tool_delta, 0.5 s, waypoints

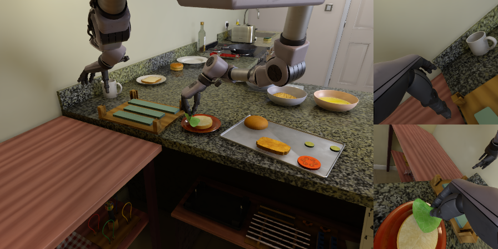R 14 458 971, -1 100 0, -99 -1 -17, 0, tips 14 40 125, 21 52 126, 5 52 126, -11 47 122, -28 49 109. L -404 367 1066, -21 97 8, 84 22 -49, 96, tips 15 12 123, 26 -105 124, 5 -106 125, -16 -106 122, -40 -102 103. Base. Camera 530, 0 47 88, 100 1 0

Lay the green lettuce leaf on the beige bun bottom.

R498482459511500500500t501509497i499493497m500496499r499500500l500500500 L500500500
